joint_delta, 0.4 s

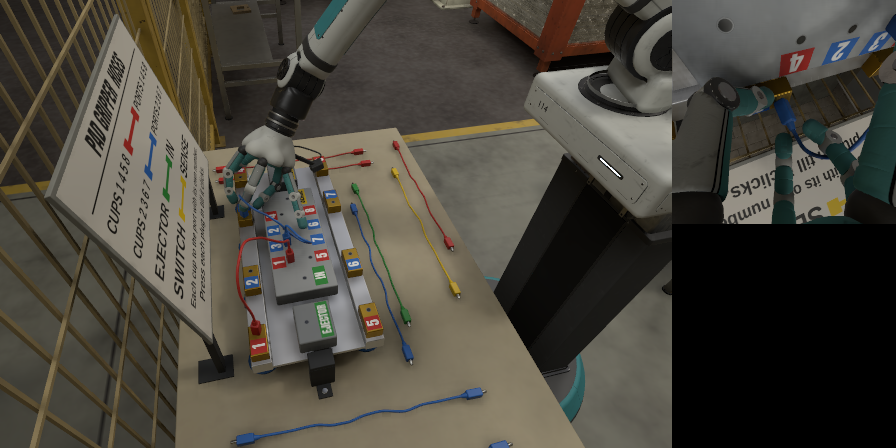R joints 18 49 94 74 31 -117, 730 -79 123, 52 36 -77, 63 44 63, 38, tips 0 -28 147, 113 -37 129, 15 22 146, -15 21 146, -113 -37 129. Torso joints 806. Base. Camera 698 517 668, -16 -67 -73, -97 23 1

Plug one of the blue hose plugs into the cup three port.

R512430534440519559499t500502500i500500500m501501501r500500500l500500501 B500500500
